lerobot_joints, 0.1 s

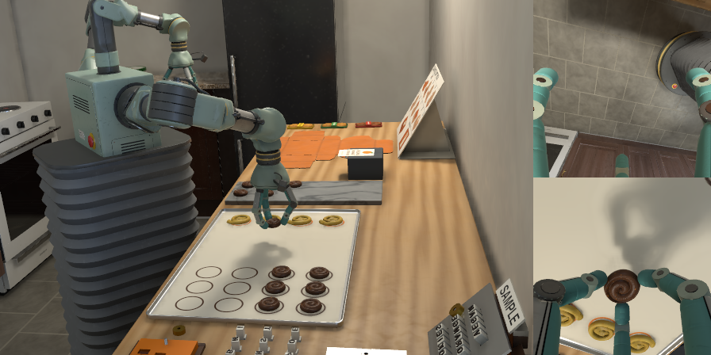R joints 51 111 -71 128 -113 81 39, 220 -512 65, -1 0 -100, -73 68 1, 39, tips 0 -27 146, 25 14 146, -24 14 146. L joints -24 133 12 95 -75 85 -102, 441 441 247, 0 0 -100, 0 -100 0, 142, tips 0 82 147, 71 -41 147, -71 -41 147. Torso joints 367. Base. Camera -541 -1781 651, 49 82 -31, 85 -53 -7
{"right_j1.pos": 51.1, "right_j2.pos": 111.1, "right_j3.pos": -70.5, "right_j4.pos": 127.8, "right_j5.pos": -113.0, "right_j6.pos": 81.0, "right_j7.pos": 38.8, "right_grip.pos": 28, "right_thumb_x.pos": 0.0, "right_thumb_y.pos": -27.4, "right_thumb_z.pos": 146.4, "right_index_x.pos": 24.7, "right_index_y.pos": 14.0, "right_index_z.pos": 146.4, "right_middle_x.pos": -23.7, "right_middle_y.pos": 13.8, "right_middle_z.pos": 146.4, "left_j1.pos": -23.7, "left_j2.pos": 133.4, "left_j3.pos": 11.8, "left_j4.pos": 95.3, "left_j5.pos": -75.1, "left_j6.pos": 85.0, "left_j7.pos": -102.0, "left_grip.pos": 100, "left_thumb_x.pos": 0.0, "left_thumb_y.pos": 82.0, "left_thumb_z.pos": 146.6, "left_index_x.pos": 71.1, "left_index_y.pos": -41.1, "left_index_z.pos": 146.5, "left_middle_x.pos": -71.1, "left_middle_y.pos": -41.0, "left_middle_z.pos": 146.5, "t1.pos": 367.1, "forward.pos": 0.0, "left.pos": 0.0, "turn_left.pos": 0.0}

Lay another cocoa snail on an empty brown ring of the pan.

{"right_j1.pos": 52.7, "right_j2.pos": 121.7, "right_j3.pos": -81.8, "right_j4.pos": 123.3, "right_j5.pos": -106.2, "right_j6.pos": 70.4, "right_j7.pos": 25.7, "right_grip.pos": 17, "right_thumb_x.pos": 0.0, "right_thumb_y.pos": -25.1, "right_thumb_z.pos": 145.6, "right_index_x.pos": 20.6, "right_index_y.pos": 12.2, "right_index_z.pos": 144.9, "right_middle_x.pos": -20.6, "right_middle_y.pos": 12.1, "right_middle_z.pos": 145.6, "left_j1.pos": -23.7, "left_j2.pos": 133.6, "left_j3.pos": 11.8, "left_j4.pos": 95.1, "left_j5.pos": -75.0, "left_j6.pos": 85.2, "left_j7.pos": -102.2, "left_grip.pos": 100, "left_thumb_x.pos": 0.0, "left_thumb_y.pos": 82.0, "left_thumb_z.pos": 146.6, "left_index_x.pos": 71.1, "left_index_y.pos": -41.1, "left_index_z.pos": 146.5, "left_middle_x.pos": -71.1, "left_middle_y.pos": -41.0, "left_middle_z.pos": 146.5, "t1.pos": 365.8, "forward.pos": 0.0, "left.pos": 0.0, "turn_left.pos": 0.0}
